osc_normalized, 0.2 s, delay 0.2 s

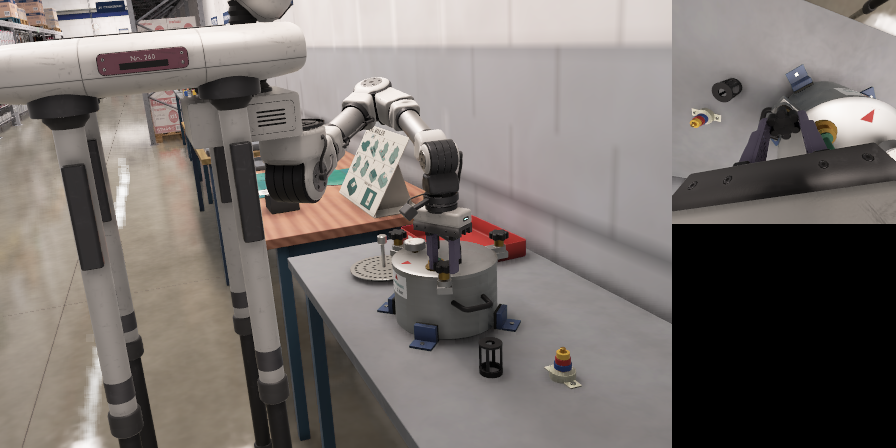R 498 -123 184, 0 0 -100, -48 88 0, 39. Base. Camera -26 -1242 660, 25 92 -29, 95 -29 -9

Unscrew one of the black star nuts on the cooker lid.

[0.000, 0.000, 0.000, 0.000, 0.000, 0.038, 0.07, 0.000, 0.000, 0.000]
